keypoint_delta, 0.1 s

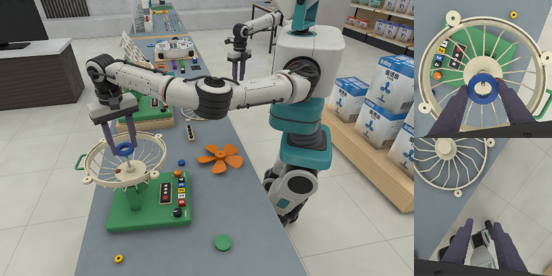R 159 545 1285, 0 100 0, 80 0 60, 38. L -277 480 624, 0 100 1, -81 0 -58, 56. Base. Camera 756, -1 59 81, 100 2 0

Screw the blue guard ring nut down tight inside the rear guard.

R500500500 L500508500508500506492500494 B500500500
